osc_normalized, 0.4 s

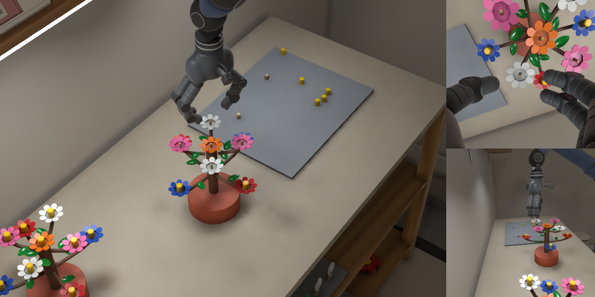R 820 1 249, 2 3 -100, 65 76 4, 57, tips 0 -40 166, 15 39 167, -15 39 167. Base. Camera 306 1153 1390, 27 -65 -71, -93 -36 -3

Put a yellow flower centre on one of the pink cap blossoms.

[0.001, 0.000, 0.018, 0.000, 0.000, 0.000, 0.16, 0.000, -0.056, 0.034, 0.000, 0.032, 0.024, 0.000, 0.031, 0.025, 0.000, 0.000, 0.000]
